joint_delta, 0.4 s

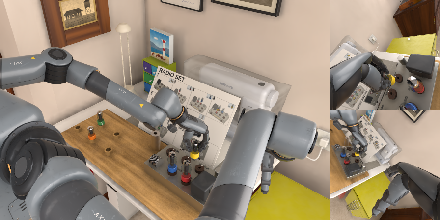R joints -46 81 50 117 98 -60 -10, 438 -500 330, 0 0 -100, 96 29 0, 96, tips 17 -13 122, 29 106 123, 6 107 125, -18 107 121. L joints 86 9 -96 70 61 -39 52, 583 -230 166, -1 0 -100, -71 71 1, 17, tips 17 -28 123, 25 -62 125, 6 -62 124, -14 -43 56. Torso joints 720. Camera -138 -598 874, 68 47 -56, 56 -83 -1

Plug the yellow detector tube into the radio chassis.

R500500501499501499499500 L496445499422553533410485t504470488i499516494m500515493r500500500 T499
